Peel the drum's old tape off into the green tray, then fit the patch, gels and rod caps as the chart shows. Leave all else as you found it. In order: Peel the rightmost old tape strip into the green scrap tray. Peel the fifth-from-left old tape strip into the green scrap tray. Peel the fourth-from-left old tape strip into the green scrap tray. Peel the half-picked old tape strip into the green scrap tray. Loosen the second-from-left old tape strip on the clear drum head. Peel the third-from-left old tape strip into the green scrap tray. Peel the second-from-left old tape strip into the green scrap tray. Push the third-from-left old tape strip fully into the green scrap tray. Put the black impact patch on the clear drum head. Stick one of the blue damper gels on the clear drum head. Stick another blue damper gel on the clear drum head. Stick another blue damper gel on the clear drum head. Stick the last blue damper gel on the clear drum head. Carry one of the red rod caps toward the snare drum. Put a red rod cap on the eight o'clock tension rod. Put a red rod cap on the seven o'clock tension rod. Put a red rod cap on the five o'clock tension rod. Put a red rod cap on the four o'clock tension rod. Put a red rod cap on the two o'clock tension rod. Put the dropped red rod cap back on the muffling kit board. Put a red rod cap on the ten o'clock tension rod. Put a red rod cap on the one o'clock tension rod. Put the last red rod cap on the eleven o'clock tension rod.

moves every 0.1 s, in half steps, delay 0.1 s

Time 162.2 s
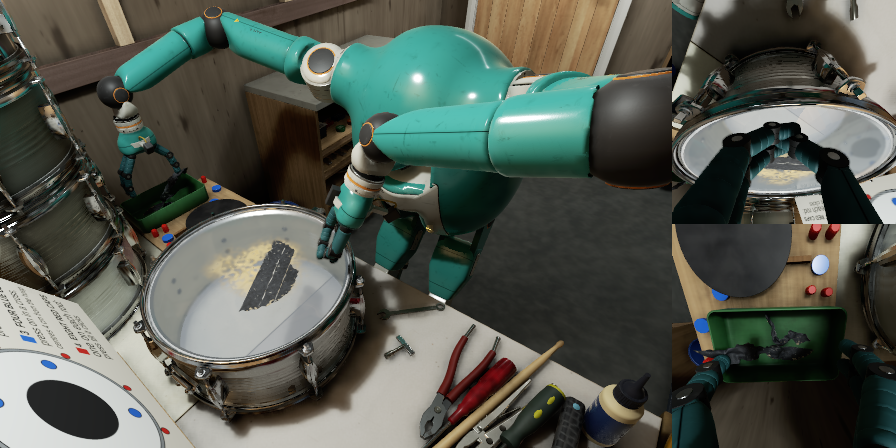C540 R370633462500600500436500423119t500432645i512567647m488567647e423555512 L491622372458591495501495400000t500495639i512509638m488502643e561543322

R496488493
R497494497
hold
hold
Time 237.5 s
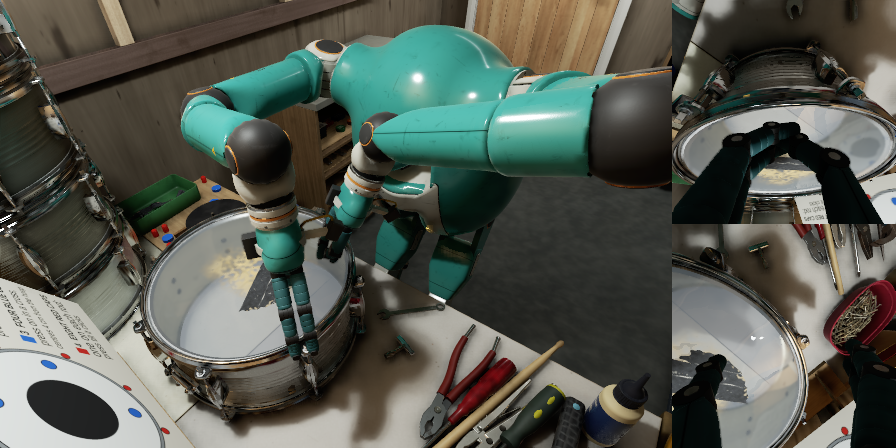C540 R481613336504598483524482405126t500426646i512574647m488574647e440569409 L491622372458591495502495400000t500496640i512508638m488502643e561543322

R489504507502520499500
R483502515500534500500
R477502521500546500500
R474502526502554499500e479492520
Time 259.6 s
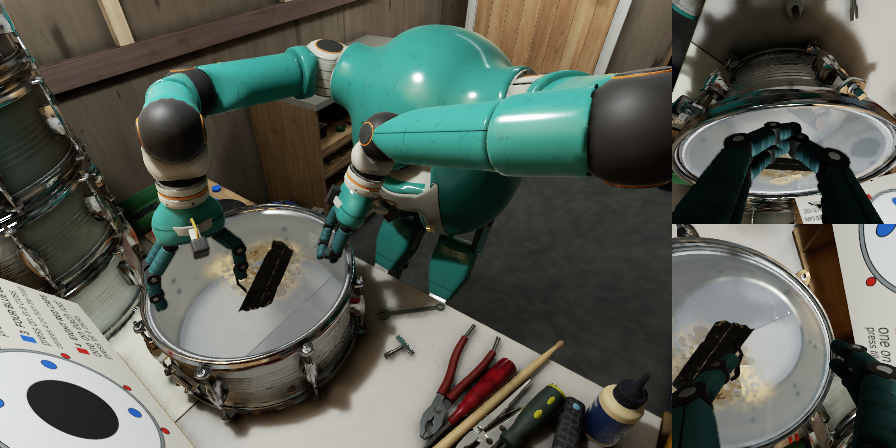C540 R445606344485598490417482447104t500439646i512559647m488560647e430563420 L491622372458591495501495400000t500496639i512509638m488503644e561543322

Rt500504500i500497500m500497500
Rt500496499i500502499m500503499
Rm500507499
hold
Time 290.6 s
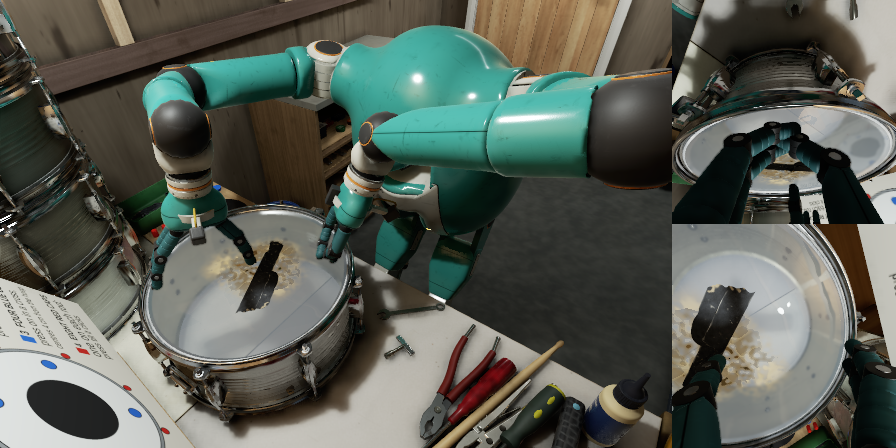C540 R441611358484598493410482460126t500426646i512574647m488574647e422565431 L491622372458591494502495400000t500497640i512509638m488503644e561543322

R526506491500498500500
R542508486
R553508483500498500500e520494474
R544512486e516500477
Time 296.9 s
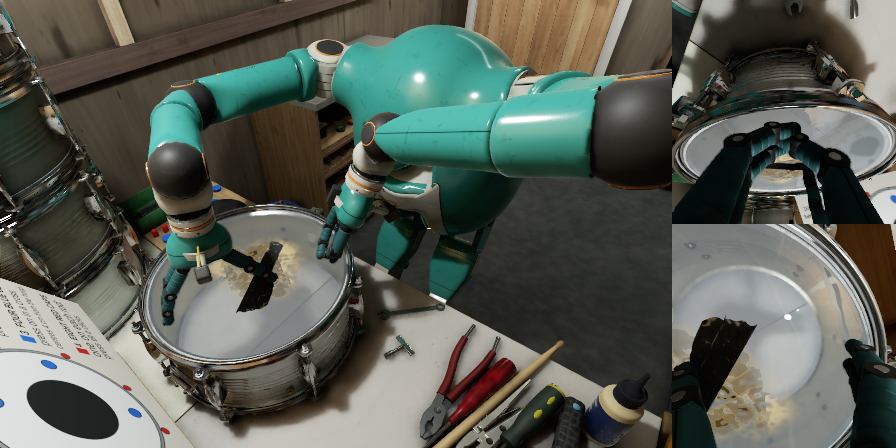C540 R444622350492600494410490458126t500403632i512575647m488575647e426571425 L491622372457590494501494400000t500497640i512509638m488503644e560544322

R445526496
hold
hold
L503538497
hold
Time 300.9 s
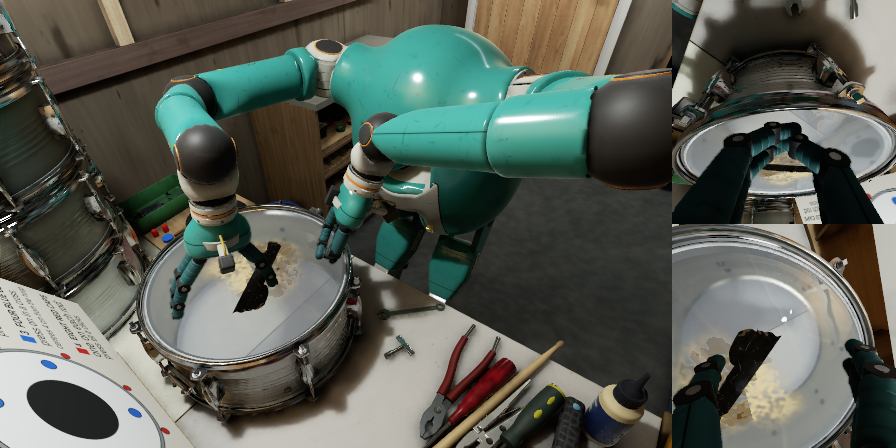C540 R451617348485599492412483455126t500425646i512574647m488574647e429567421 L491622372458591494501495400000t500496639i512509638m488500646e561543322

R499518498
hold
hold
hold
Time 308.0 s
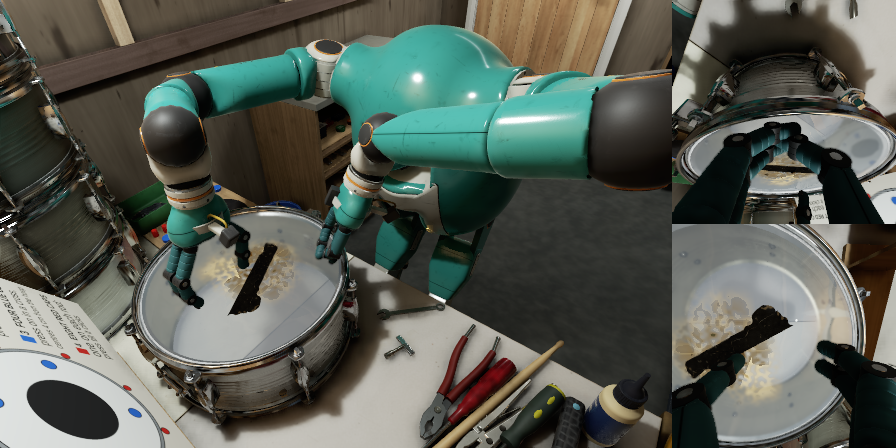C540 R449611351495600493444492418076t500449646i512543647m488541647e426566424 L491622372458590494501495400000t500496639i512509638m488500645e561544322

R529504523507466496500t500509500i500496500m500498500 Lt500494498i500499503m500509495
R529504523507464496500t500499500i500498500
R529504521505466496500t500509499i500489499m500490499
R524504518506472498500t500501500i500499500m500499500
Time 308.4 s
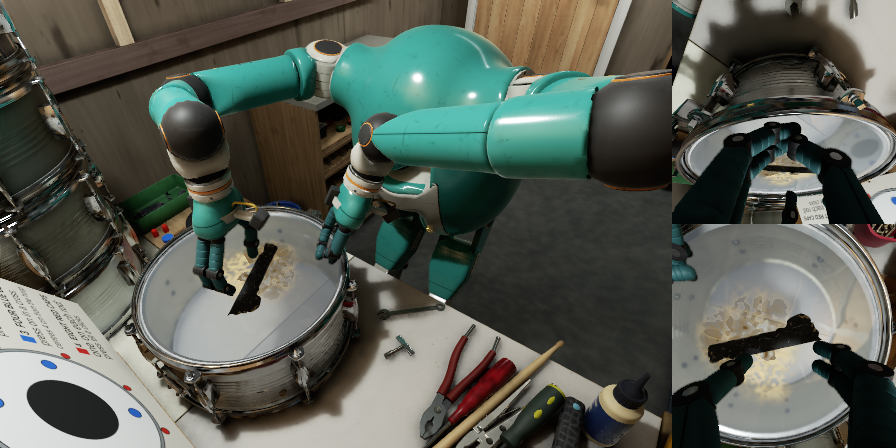C540 R456611357499600497468497405066t500456646i512539647m488538647e425567425 L491622372458590494502495400000t500496639i512509638m488502644e561544322

R518504514506478498500t500514498i500491499m500491499 Lt500496499i500497504m500505497
R512502507504486499500t500501500i500503500m500504500 Lt500508506i500488509m500495502
R505502503i500503500
hold
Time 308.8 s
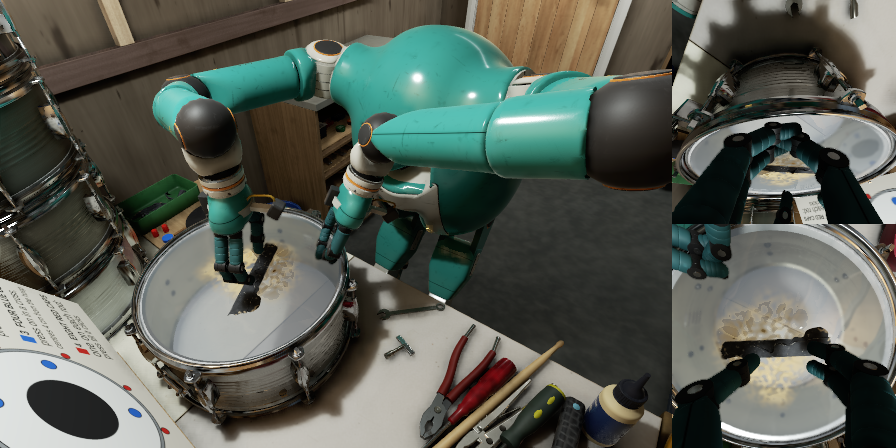C540 R460612360500600500481500402053t500464645i512534646m488534646e425568425 L491622372458591494502494400000t500496639i512510637m488501644e560544322

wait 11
R499500498
hold
hold
hold
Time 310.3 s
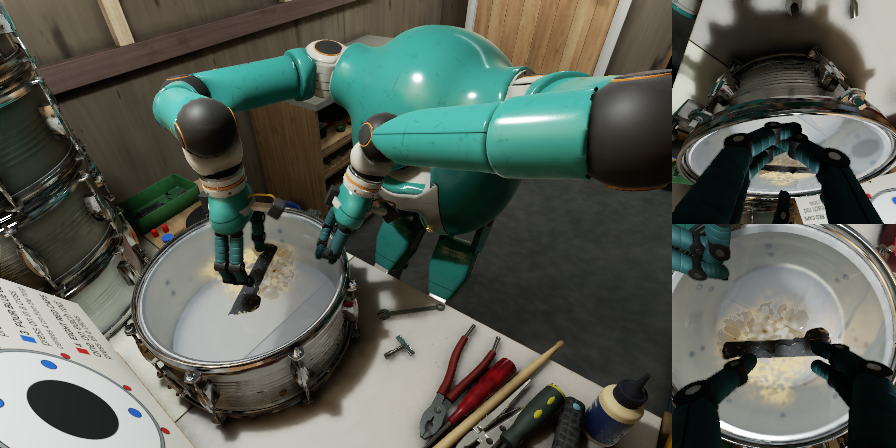C540 R460612360500600500481500402059t500461645i512537647m488538646e425568425 L491622372458590495501495400000t500495639i512510638m488500645e561544322

R498508494498504501500t500508500i500492500m500493500
R497514490496510501500t500512500i500488500m500488500
R495522489494516502500t500512500i500488500m500488500
R494528487492520502500t500504499i500497499m500497500
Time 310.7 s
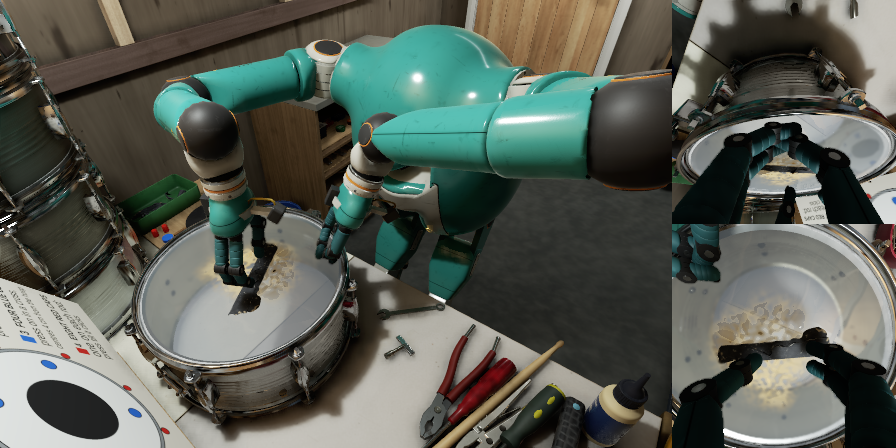C540 R459613359499600498476498403043t500470646i512530647m488530646e425568426 L491622372458590495501495400000t500495639i512510638m488500645e561544322

R494526487494518502500t500514496i500490497m500490498
R495518489496512501500t500503500i500498500m500498500
R498510492498506501500t500512497i500490498m500490498
Rt500496502i500502502m500501501
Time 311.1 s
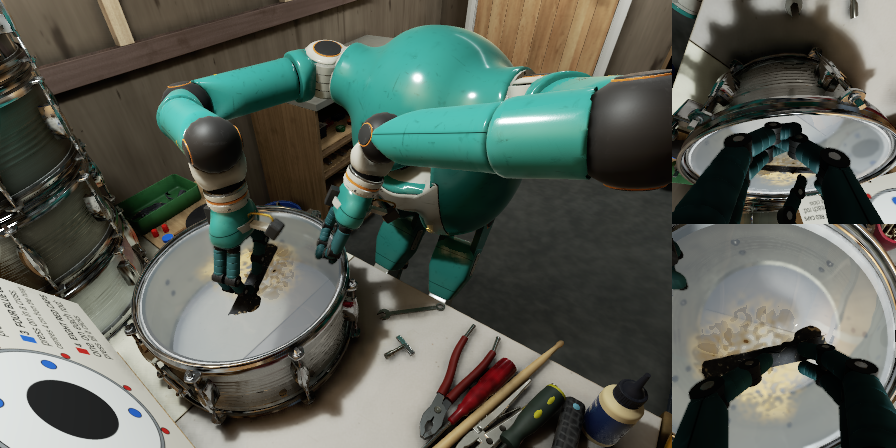C540 R458618357498600494465493407027t500479644i512523645m488523646e425571426 L491622372458591495501495400000t500495639i512510638m488500645e561544322

R499508498i500502501
R498512499500500500500t500493502
R498514499
R498512499
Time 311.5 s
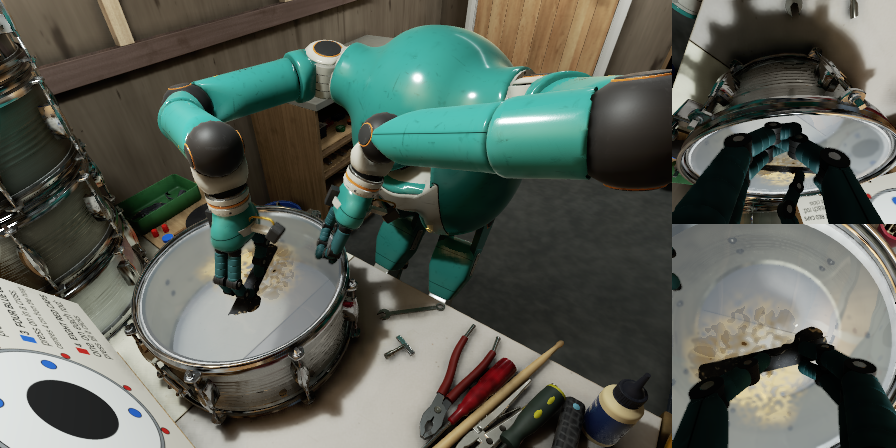C540 R458619357498600494465493407031t500476645i512523646m488523646e425572426 L491622372458591495501495400000t500495639i512510638m488500645e561544322

R499510498
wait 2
Rt500498501
R499508496
R499506496t500497501
hold
Rt500501501i500498500m500498500
R498506494t500509498i500492498m500492498
R500506492t500504500i500495500m500495500
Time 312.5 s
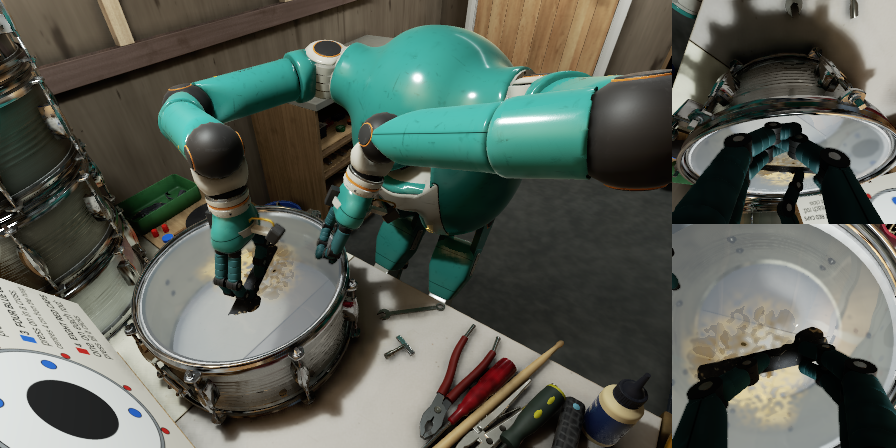C540 R459620357498600494465494407031t500476645i512523646m488523646e425572426 L491622372458590495501495400000t500495639i512510638m488500645e561544322

R499508490i500498500m500498500
R499506488t500511497i500494499m500494499
R501506487t500502499i500500501m500499500
R500508485t500510497i500494498m500494498
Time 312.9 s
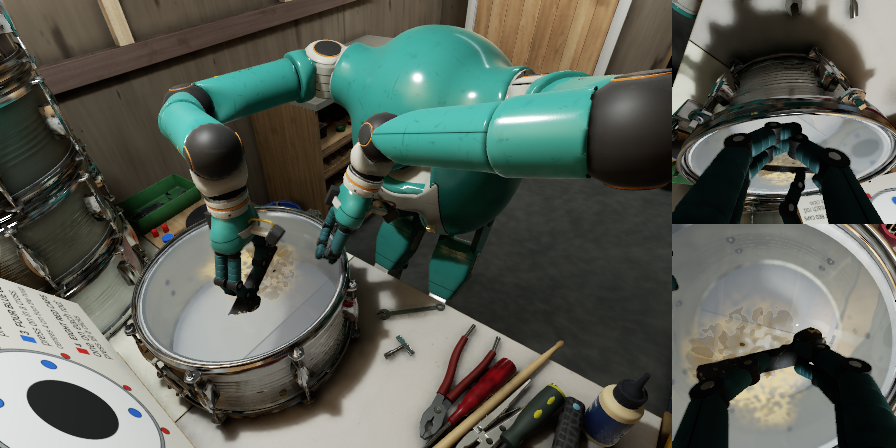C540 R458619356498600494465494407024t500477645i512518646m488518646e425572425 L491622372458590494501494400000t500496639i512510638m488500645e561544322

R498506486t500498501i500499501m500499501
R499506488t500498501i500497501m500498501
R499506488t500497501i500498501m500499501
R501506489i500496500m500496500
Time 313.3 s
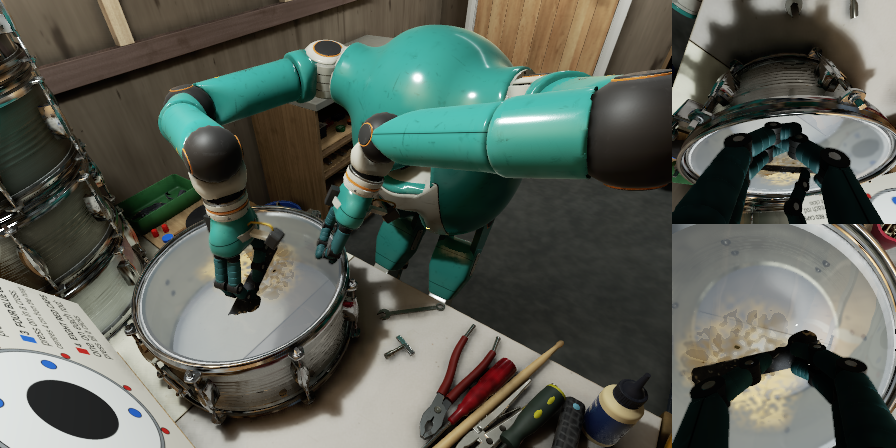C540 R458620354498600494465494407020t500477645i512515646m488515646e426572424 L491622372458590494501495400000t500496639i512510638m488500645e561544322

R501508489i500495500m500496500
R501508489t500500501i500495500m500496500
R502506491t500501500i500495500m500496500
Rt500501500i500495500m500496501
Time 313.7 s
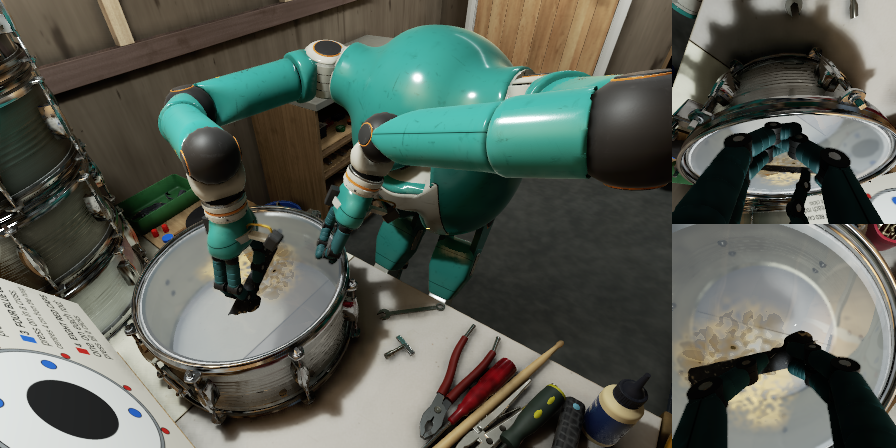C540 R458619353497600494465494407019t500473646i512509647m488510646e427572423 L491622372458590494501494400000t500496639i512510638m488500645e561544322

Ri500495500m500496500
Ri500495500m500495500
Ri500495500m500495500
Ri500496500m500495500
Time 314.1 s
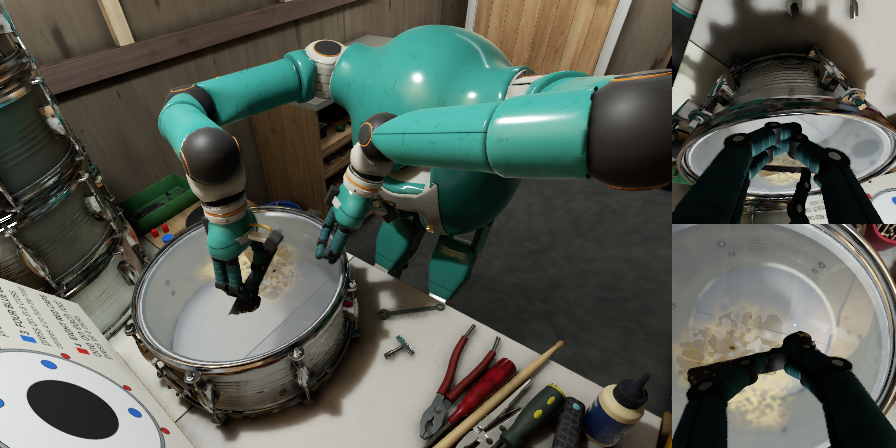C540 R458619353497600494465494407015t500473646i512504647m488506647e427572423 L491622372458590494501494400000t500496639i512510638m488500645e561544322

Rt500503499i500498499m500498499
Rt500512496i500493496m500493496
Rt500505500i500499500m500498500
Rt500506498i500496498m500496498
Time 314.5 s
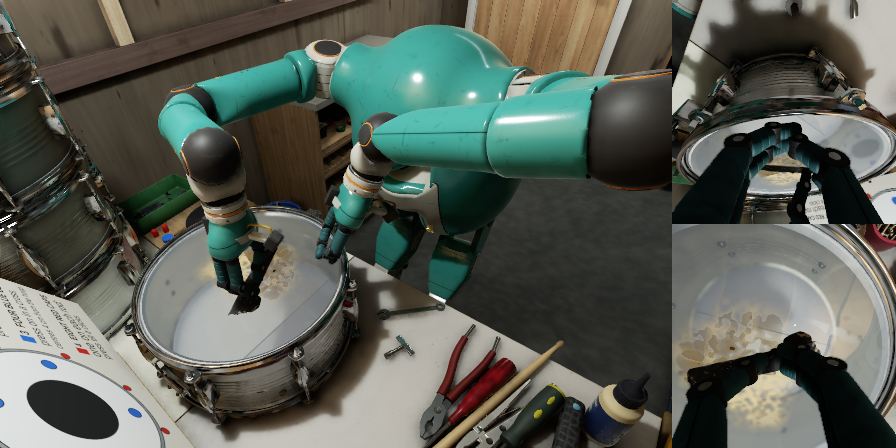C540 R458619353498600494465494407008t500476645i512500645m488501645e427572423 L491622372458590494501495400000t500496639i512510638m488500645e561544322

Rt500514495i500489495m500489495
Rt500525488i500480489m500480489
R499502498t500523489i500483490m500482490
Rt500496504i500507504m500507505
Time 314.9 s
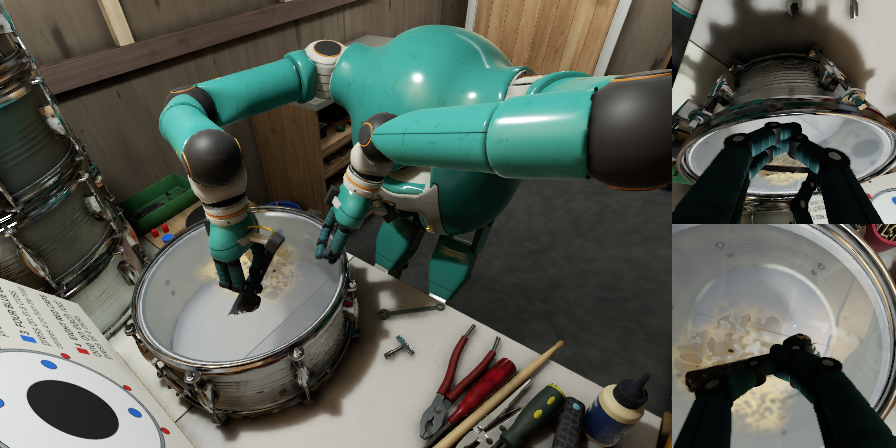C540 R459620353498600494465493407000t500487642i512493643m488493642e427572423 L491622372458590495501495400000t500496639i512510638m488500645e561544322

R499504498t500497504m500508505
R499510498t500498503i500511503m500511503
R499514498t500501502i500504502m500504502
Rt500502502m500501501
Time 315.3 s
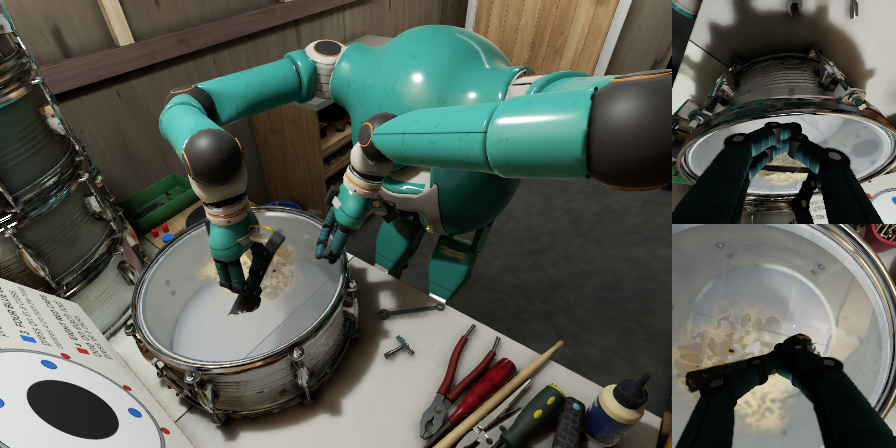C540 R459620353497600493465493407000t500487644i512499646m488499646e427572423 L491622372458590494501494400000t500496639i512510638m488500645e561544322

hold
Rt500501500i500498499m500498499
Rt500512494i500489494m500489494
Rt500523488i500481489m500481489
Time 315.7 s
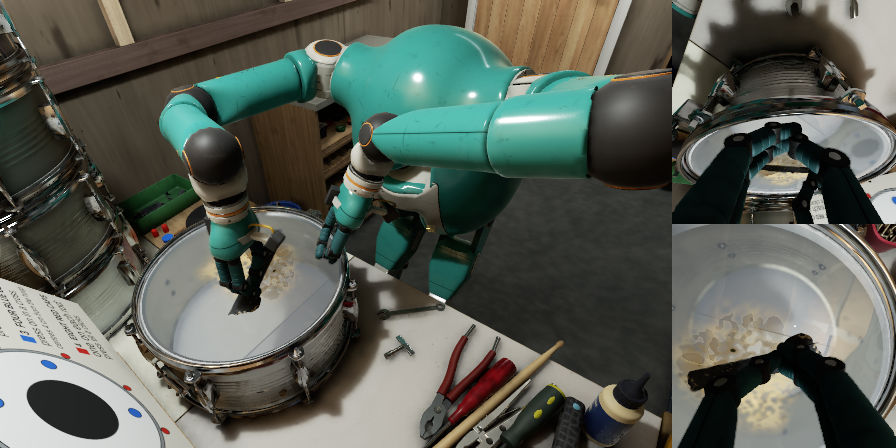C540 R459620353498600494465493407000t500488645i512500647m488500647e427572423 L491622372458590494501494400000t500496639i512510638m488500645e561544322

Rt500527484i500479487m500479487
R495508491m500482488
R495500489i500483489m500483489
R497490488
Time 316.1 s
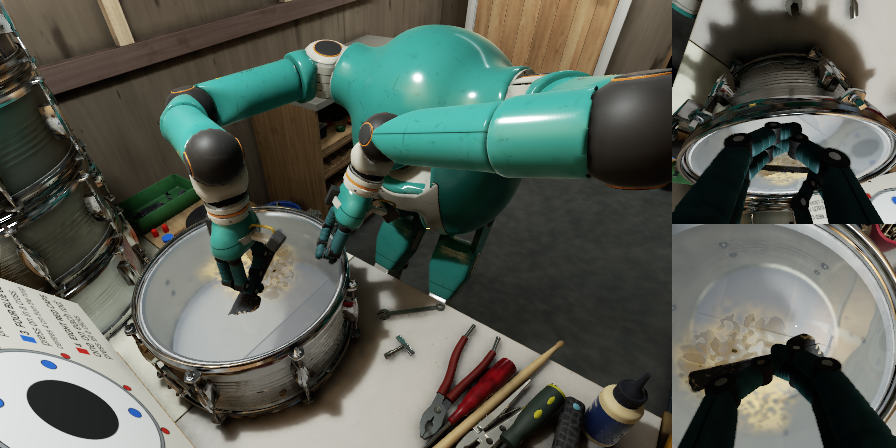C540 R459620353498600494465494407000t500491643i512494644m488494644e427573423 L491622372458590494501494400000t500496639i512510638m488500645e561544322

R500480494t500523486
R499478496
R496480495
R498486494
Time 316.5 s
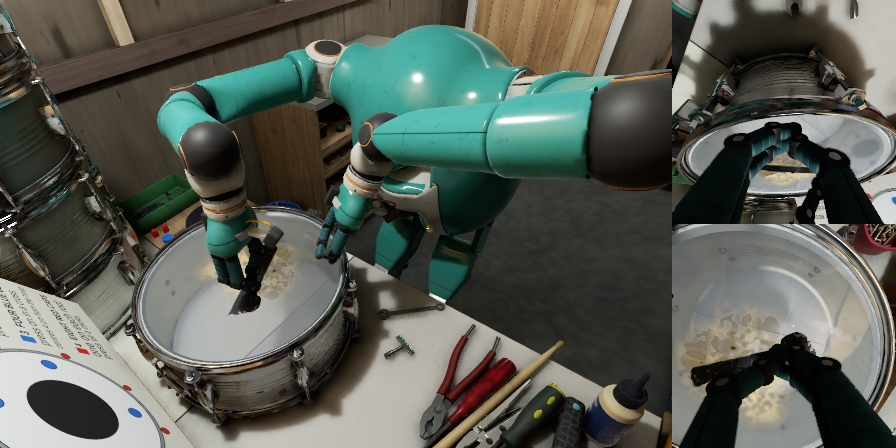C540 R459617352498600494465493407000t500493643i512494644m488494644e427571422 L491622372458590494501495400000t500496639i512510638m488500645e561544322

Rt500518490i500491493m500491493
Rt500512494i500496496m500496496
Rt500505497i500501498m500501498
Rt500498500i500504501m500504501
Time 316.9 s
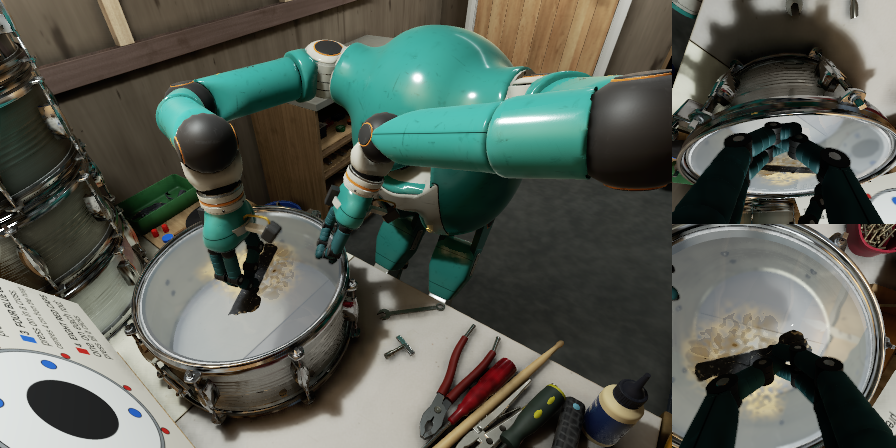C540 R459614352497600494465493407000t500493643i512497644m488497644e428570422 L491622372458590495501495400000t500496639i512510638m488500645e561544322

Rt500493503i500509504m500509504
Rt500468509i500526508m500526508
Rt500446507i500557506m500557506
Rt500445500i500557502m500557502
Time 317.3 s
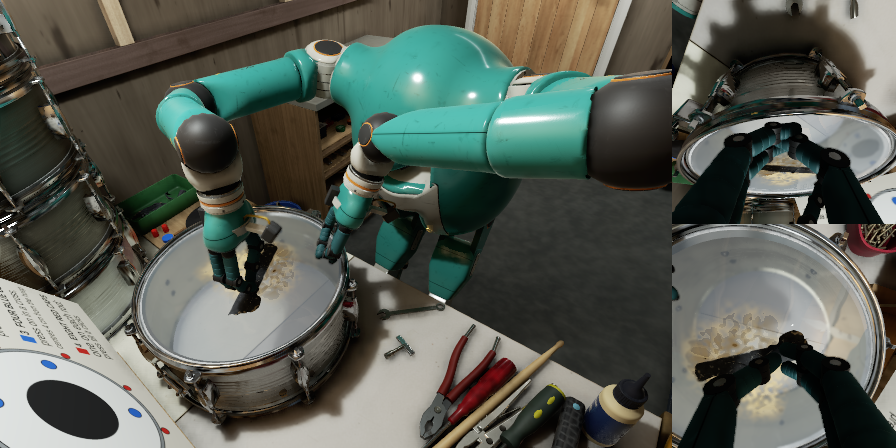C540 R459614352497600494465493407007t500483647i512508648m488508648e428570422 L491622372458590495501495400000t500496639i512510638m488500645e561544322

Rt500463495i500542497m500542497
Rt500480495i500526495m500526495
Rt500491497i500516495m500516495
Rt500495498 Lm500497501
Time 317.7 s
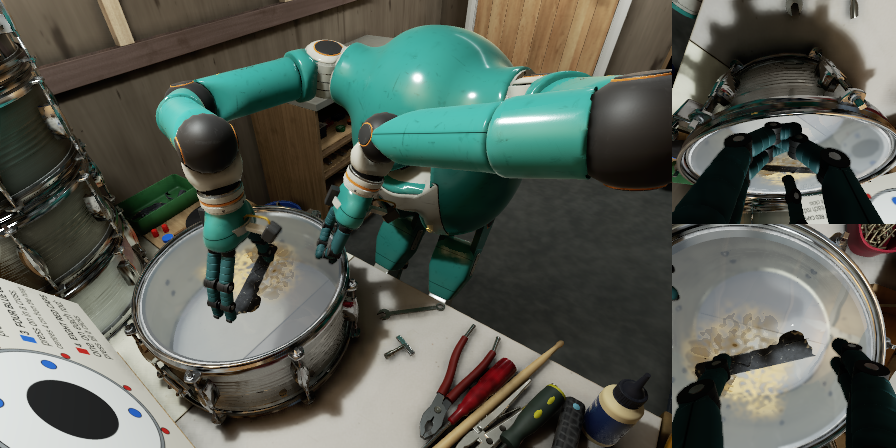C540 R459615352497600494465493407120t500428647i512565650m488565650e428570422 L491622372458591495501495400000t500496639i512510638m488500645e561544322

Ri500504498m500504498 Lt500509506i500487509m500496501
R497500503500504500500t500499499m500501499 Lm500495501
R494500508498510501500t500501500 Lt500510506i500486509m500496502
R492498517498520501500 Lt500509506i500487509m500497502
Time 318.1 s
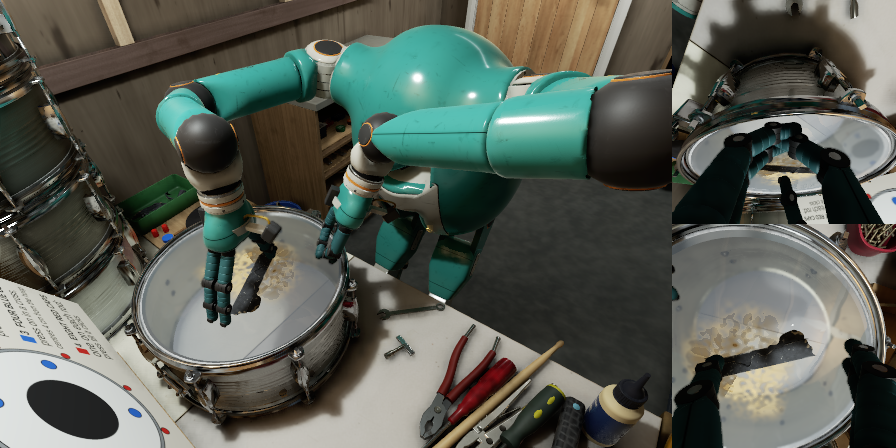C540 R458614352497600493464493407126t500424646i512574647m488574647e427570423 L491622372458590495501495400000t500496639i512510638m488499645e561544322

R488496526498532501500 Lt500506505i500489508m500499501
R485494537497540503500
R481492545495548504500
R480492549497554505500
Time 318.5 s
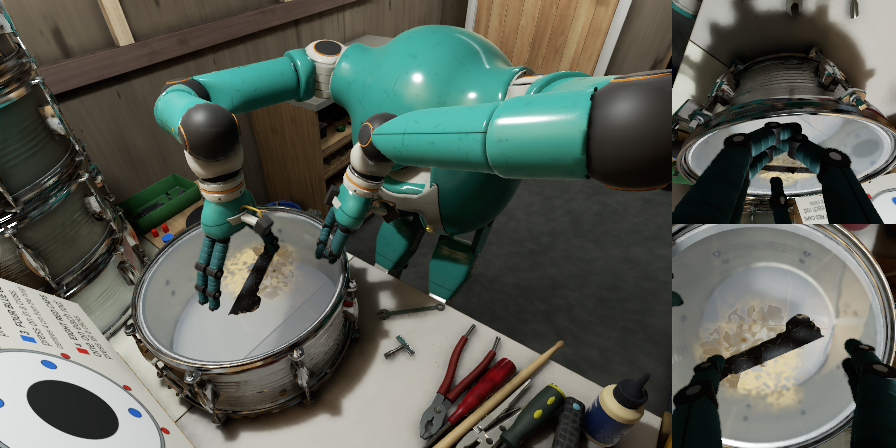C540 R456613359494599491441489420126t500425646i512574647m488574647e422569430 L491622372458590495501495400000t500495639i512510637m488499645e561544322

R481492551497556505500e479486537
R484494546497552505500
R486494539499544504500
R488496530499534502500e492476523 Lt500508506i500488509
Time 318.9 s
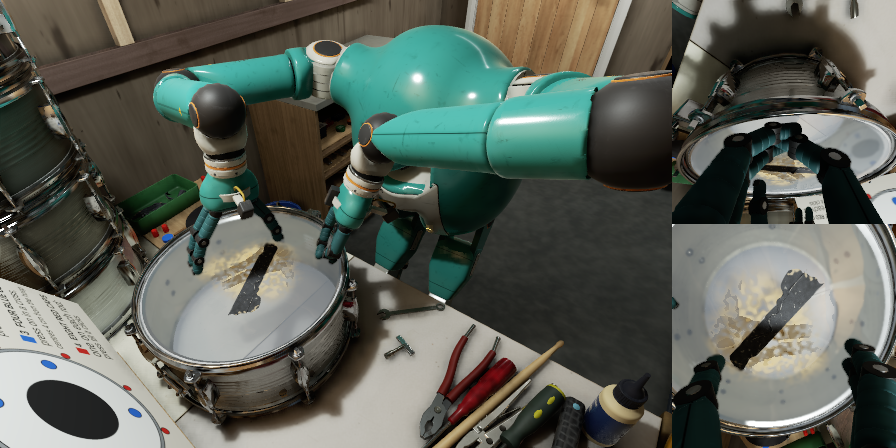C540 R452611369487599491417485447126t500425646i512574647m488574647e419567436 L491622372458590495501495400000t500496639i512510637m488499645e561544322

R491498519501524502500e495470518
R494498510501514502500e498480509
hold
Li500487509m500497501
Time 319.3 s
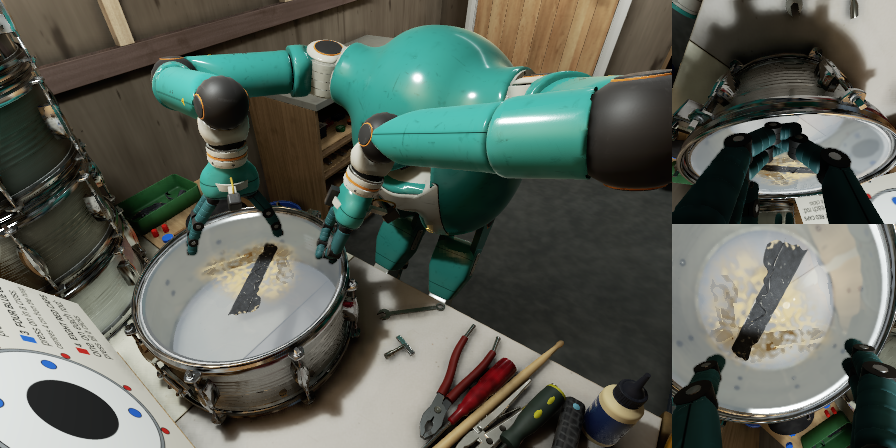C540 R450610375484598493408482464126t500425646i512574647m488574647e418563440 L491622372458590495501495400000t500496639i512510638m488500645e561544322

R499502498
hold
R499510498
R500524500
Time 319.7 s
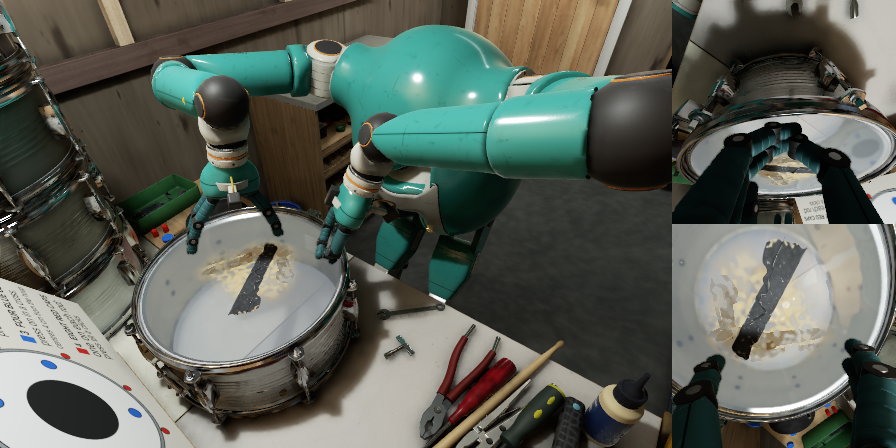C540 R450610375484598493408482464126t500425646i512574647m488574647e418563440 L491622372458591495501495400000t500496639i512509638m488499645e561544322

R502532499
R501530498
R499526498 Li500488509m500499501
R498526499
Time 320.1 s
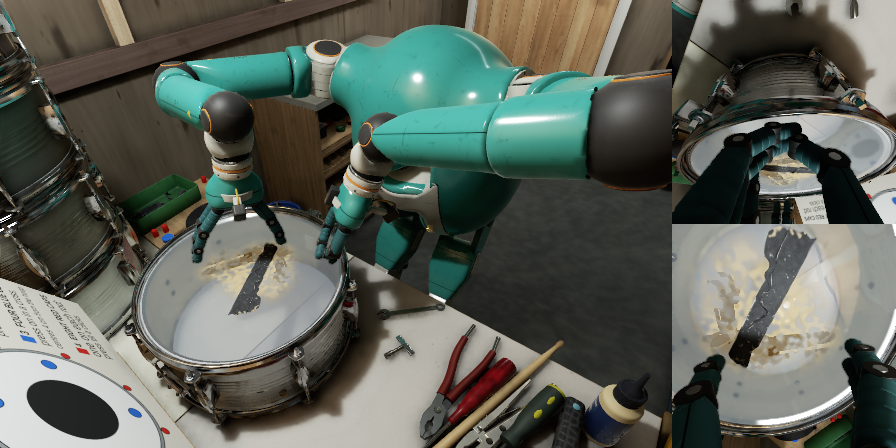C540 R451616375484598493408482464126t500425646i512574647m488574647e417566440 L491622372458591495501495400000t500496639i512509638m488499645e561544322

R499520498
R499518498 Lt500510506i500486509m500496501
R499516498501502502500
hold
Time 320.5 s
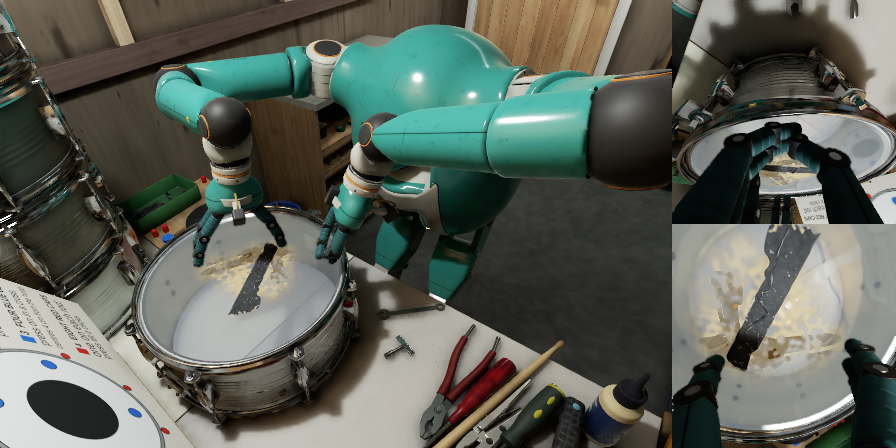C540 R451618375486599494408485464126t500424645i512574647m488574647e417567441 L491622372458590495501495400000t500496639i512510637m488499645e561544322

Lt500504504i500490508m500501500
R501516498 Lt500501503i500492507m500504499
R501520498
R501522498 Lt500503504i500491508m500501500
R501524498 Lt500506505i500489508m500499500
R502524499 Lt500508506i500488509m500497501
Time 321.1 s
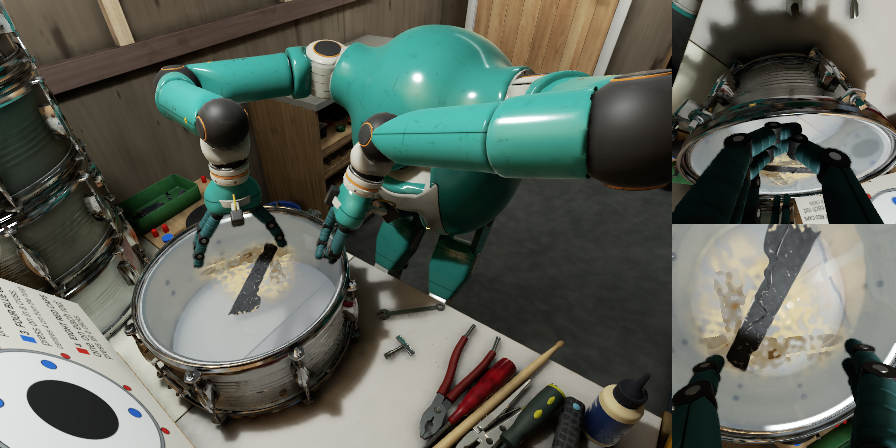C540 R451618375487599494408486464126t500424645i512574647m488574647e417568441 L491622372458590494501495400000t500496639i512510638m488500645e561544322

R502524499t500502501 Lt500510506i500486509m500496501
R502524499
hold
R497526497 Lt500506505i500488508m500499500
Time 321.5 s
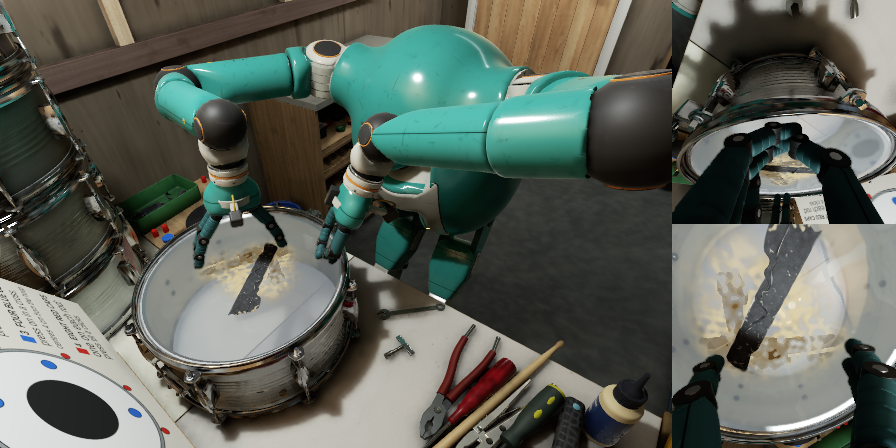C540 R451618375488599495408487464126t500424645i512574647m488574647e417568441 L491622372458591494501495400000t500496639i512510637m488500645e561544322

R490526494 Lt500502503i500491507m500502499
R486524494t500503501 Lt500499502i500494506m500505498
R483524492 Lt500496500i500496505m500507497
R481522491t500509504 L508532498t500497500m500506497
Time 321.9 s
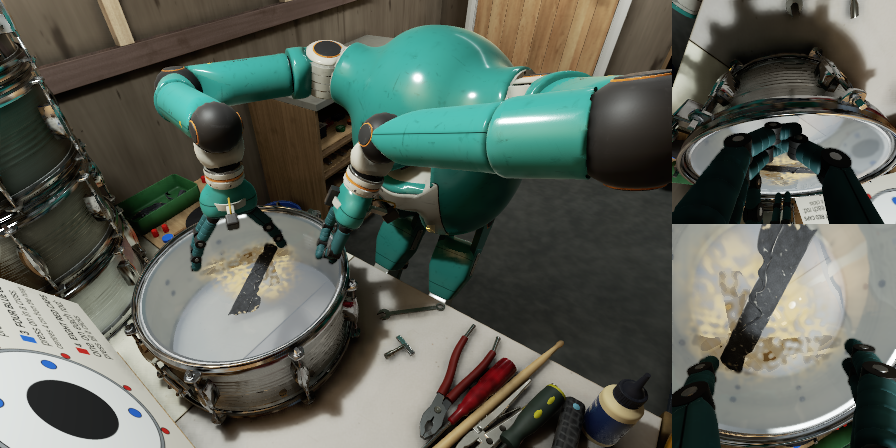C540 R449619374489599495408488464126t500418642i512574647m488574647e417568441 L491622372458590494501495400000t500495639i512510637m488500644e561544322

R478522489t500512506 Lt500501503i500493507m500503499
R475522490t500516507 Lt500510506i500487509m500495502
R472522489t500521509
R472522489t500525511
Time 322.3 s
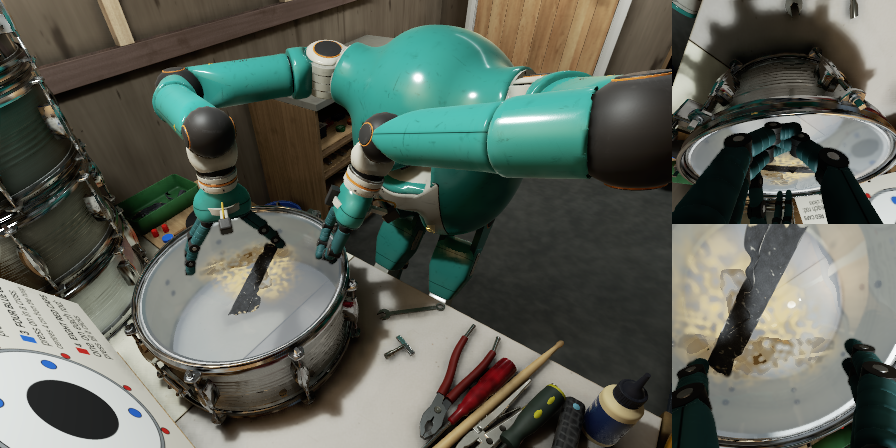C540 R446620373489599495408488463126t500410638i512574647m488574647e416569442 L491622372458590494501494400000t500497640i512510638m488500645e561544322

R470524488t500529513 L508534498
R465524487t500533514
R463522487t500538516 L508536498i500486509
R459522486t500542517
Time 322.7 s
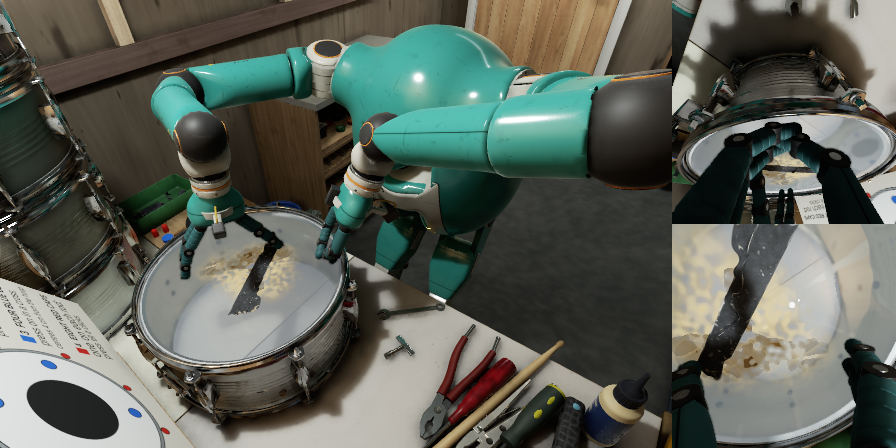C540 R444621372490599495408489463126t500405634i512574647m488574647e416570442 L491622372457590494501494400000t500496639i512510637m488500645e560544322

R456524485t500545518
R457524487t500549519 Lt500501503i500492507m500503499
R461524488t500554520 Lt500495499i500497504m500508496
Rt500555520
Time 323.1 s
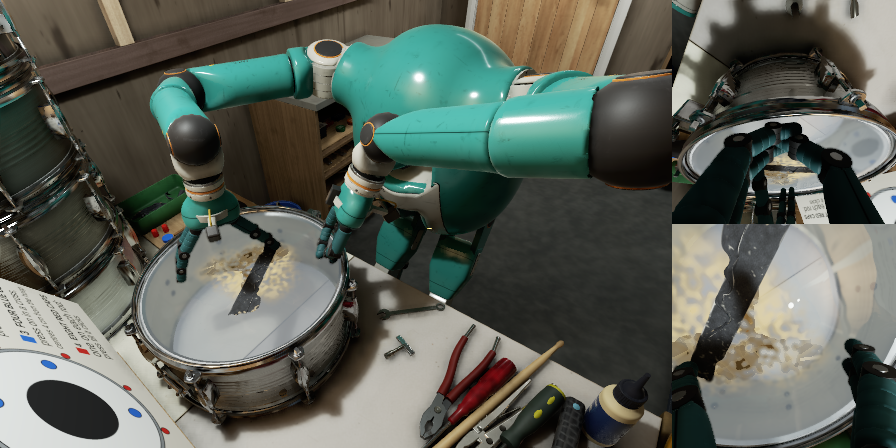C540 R442622371491600496408490462126t500403633i512574647m488574647e416570442 L491622372457590494501494400000t500496639i512510638m488501645e560544322

Rt500555519 Lt500499501i500494505m500504498
hold
Rt500555519 Lt500506505i500489508m500497501
R461524488 Lt500509506i500487509m500495502
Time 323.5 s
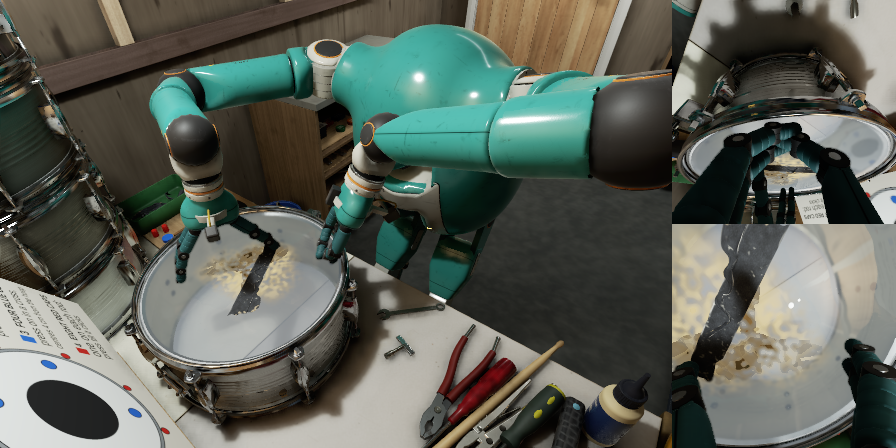C540 R442622371492600496408491462126t500404633i512574647m488574647e416570442 L491622372457590494501494400000t500497639i512509637m488501644e560544322

R457526487
R453526486
R450526485
R450526485 L505536496
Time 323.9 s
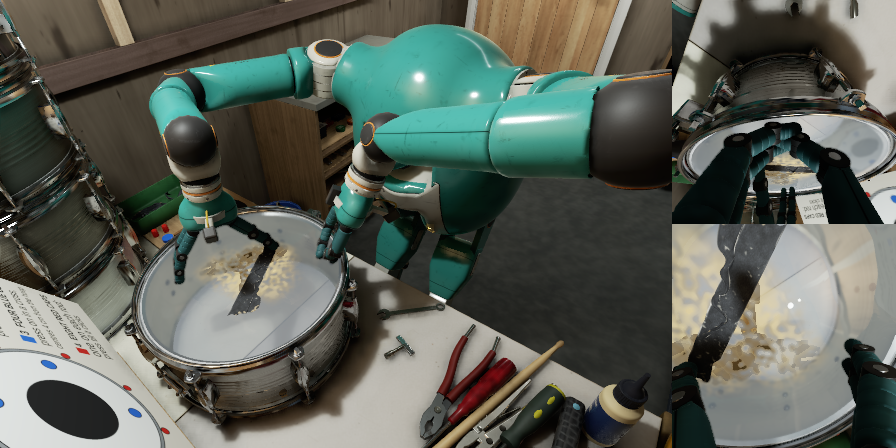C540 R442622371492600496408491462126t500402632i512574647m488574647e416570442 L491622372457590494501494400000t500496639i512509638m488500645e560544322

Rt500556520i500500499
L505538496t500508506m500497501
Rm500501499 Lt500501503i500492507m500503499
Lt500499502i500494506m500505498
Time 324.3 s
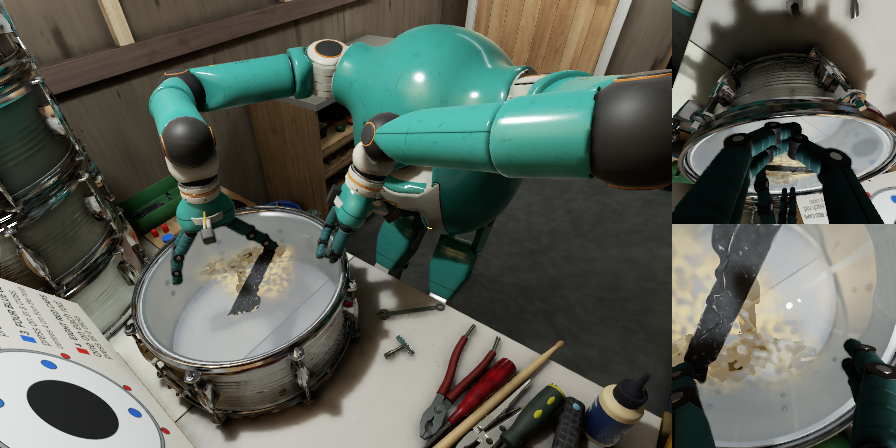C540 R441622370491600496408490462126t500401630i512573646m488573647e416571442 L491622372457590494501494400000t500496639i512509638m488500645e560544322

Ri500501500 Lt500501502i500493506m500503498
Ri500501500m500502500 Lt500506504i500490507m500499500
Ri500501500
Lt500501502i500492506m500502499
R455526487 Lt500499502i500494506m500503498
R451528487
Lt500501502i500493506m500502499
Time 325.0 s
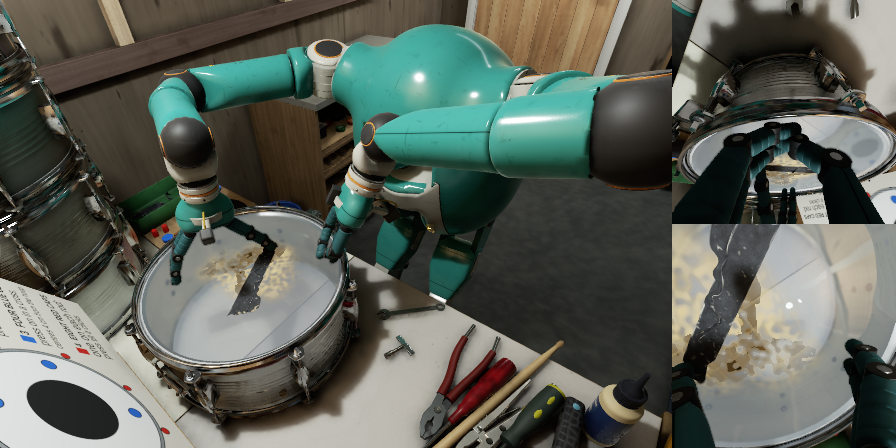C540 R440622370491600496408490462126t500400630i512574646m488575647e416571442 L491622372457590494502494400000t500496639i512509638m488501644e560544322

Rm500500499 Lt500503503i500492507m500501500
R453526488t500558522m500500499
hold
Rt500558522 Lt500505504i500490507m500499500
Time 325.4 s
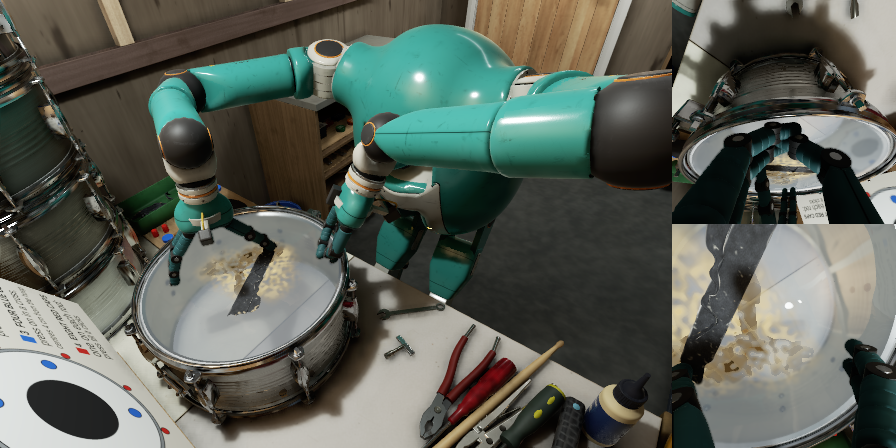C540 R440622370491600496408490462126t500400629i512574646m488574646e416571442 L491622372457590494501494400000t500496639i512509638m488501645e560544322

Rm500500501 Lt500506505i500489508m500498501
hold
Ri500500501 Lt500504504i500490507m500499500
Lt500506505i500489508
Rm500501500
Lt500504504i500491507m500501500
hold
Rm500501499
Lt500506505i500489508m500498501
Ri500500499
Lt500507505i500488508m500497501
hold
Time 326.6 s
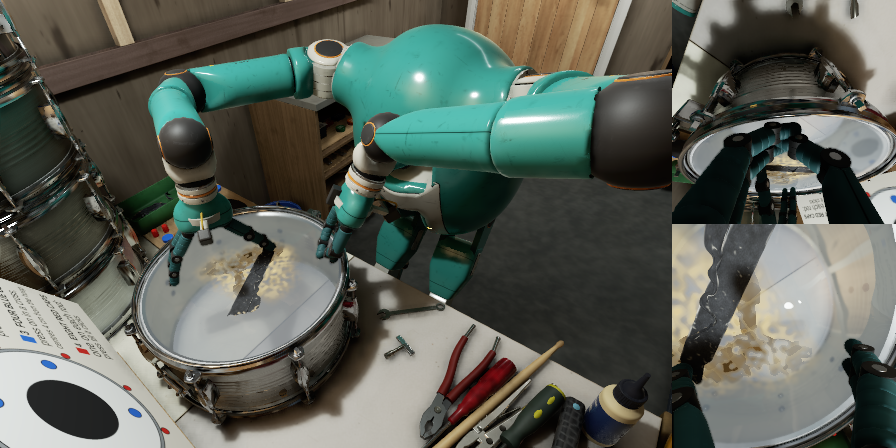C540 R440622370491599495408490462126t500400630i512574647m488574647e416571442 L491622372457590494501494400000t500496640i512509638m488500645e560544322

Lt500508506m500497501
Rm500501500 Lt500507505m500498500
hold
Lt500505504i500490507m500499500
Lt500501502i500493506m500503499
Lt500499501i500495505m500505498
R460526490 Lt500498500
R467524493
R474518495
R474510495 Lt500497500i500496505m500505497
